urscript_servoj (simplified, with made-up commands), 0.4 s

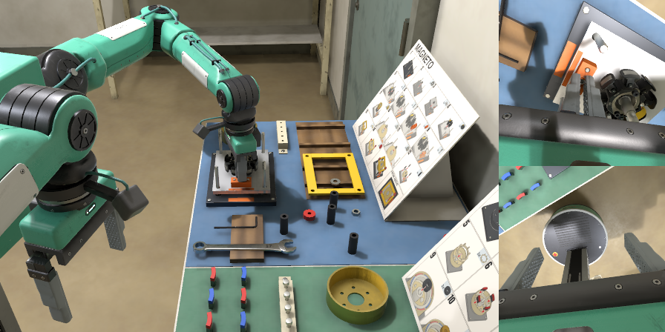R joints 109 40 -81 125 -66 99 -92, 404 -130 284, 0 0 -100, 0 -100 0, 110. L joints 26 87 -36 128 82 -84 -105, 395 426 51, 0 -1 -100, -57 82 0, 6. Torso joints 579. Base. Camera 730 -471 731, -27 78 -57, 95 31 -2
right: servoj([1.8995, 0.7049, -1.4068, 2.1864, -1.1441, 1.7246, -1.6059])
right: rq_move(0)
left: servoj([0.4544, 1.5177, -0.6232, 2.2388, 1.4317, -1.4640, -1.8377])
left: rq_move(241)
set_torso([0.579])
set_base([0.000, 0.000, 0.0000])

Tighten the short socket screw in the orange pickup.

left: servoj([0.4551, 1.5168, -0.6216, 2.2394, 1.4304, -1.4666, -2.5292])
left: rq_move(218)
